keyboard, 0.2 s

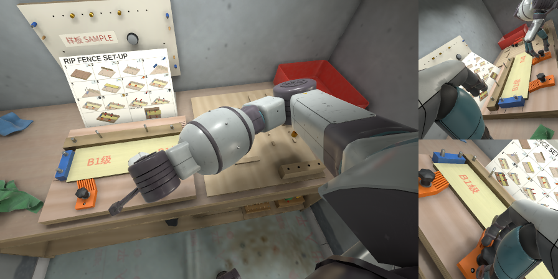R -193 568 246, 1 100 1, -58 0 82, 37, tips 22 29 154, 33 86 155, 9 87 155. L -710 412 186, 26 94 23, -71 35 -62, 119, tips 21 14 152, 30 -130 154, 6 -130 154. Base. Head -27 54. Camera 653, 0 81 59, 100 0 0

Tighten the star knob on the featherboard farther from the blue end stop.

R> w1 q22
